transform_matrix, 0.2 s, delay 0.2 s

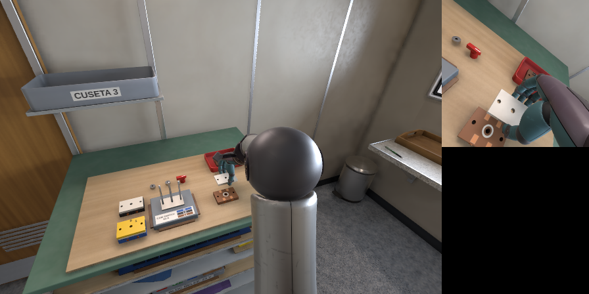R 607 -109 75, 1 8 -100, 100 7 1, 48, tips 14 15 124, 21 78 125, 4 77 125, -12 76 122, -28 73 109. Base. Camera 26 123 626, 79 -29 -55, -34 -94 0
matrix: -0.071 0.997 0.008 0.607 0.994 0.070 0.082 -0.109 0.081 0.014 -0.997 0.075; gripper: 0.048; thumb: 0.014 0.015 0.124; index: 0.021 0.078 0.125; middle: 0.004 0.077 0.125; ring: -0.012 0.076 0.122; little: -0.028 0.073 0.109
base: 0.000 0.000 0.000

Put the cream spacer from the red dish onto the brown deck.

matrix: -0.072 0.997 0.002 0.566 0.994 0.072 0.083 -0.096 0.082 0.008 -0.997 0.068; gripper: 0.033; thumb: 0.015 0.028 0.122; index: 0.021 0.071 0.124; middle: 0.004 0.073 0.125; ring: -0.012 0.074 0.121
